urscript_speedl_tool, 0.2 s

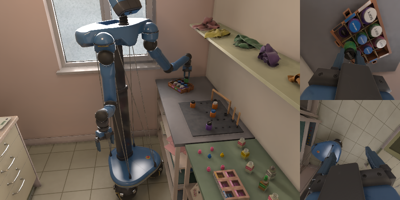R -306 955 1078, 0 100 -7, -70 -5 -71, 94. L 373 960 2146, 0 100 0, -98 0 19, 35. Base. Camera 1947, -1 50 87, 100 2 0

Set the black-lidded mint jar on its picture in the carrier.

speedl(in_tool([0.000, 0.000, 0.000, 0.00, 0.00, 0.00]), a=5) # right
rq_move(0) # right
speedl(in_tool([-0.005, 0.001, 0.064, -0.03, 0.01, 0.00]), a=5) # left
rq_move(255) # left
set_base([0.000, 0.000, 0.00])
